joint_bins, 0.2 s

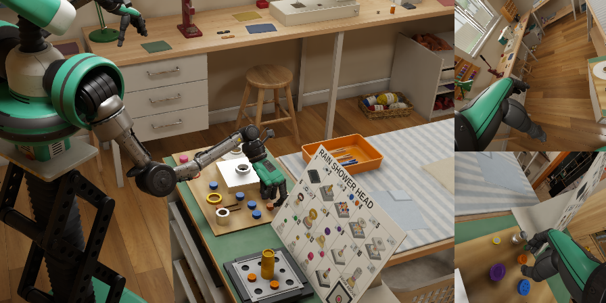R joints 8 26 13 86 -14 -95 71, 381 -551 51, -12 1 -99, -4 -100 0, 33, tips 15 23 125, 24 70 125, 6 71 126, -10 40 66, -21 39 59. L joints 77 36 -53 117 54 -108 62, 453 88 404, 0 0 -100, -100 0 0, 96, tips 15 12 123, 21 -106 124, 4 -106 125, -13 -107 122, -28 -104 102. Torso joints 389. Base. Camera -844 -1313 1189, 66 50 -56, 61 -80 0

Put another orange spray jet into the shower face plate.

129 126 127 121 127 134 131 73 128 132 128 128 126 128 128 126 128 128 128 128 128 128 128 128 128 128 128 128 128 128 255 128 128 128 128 128 128 128 128 128 128 128 128 128 128 128 128 128 128 128
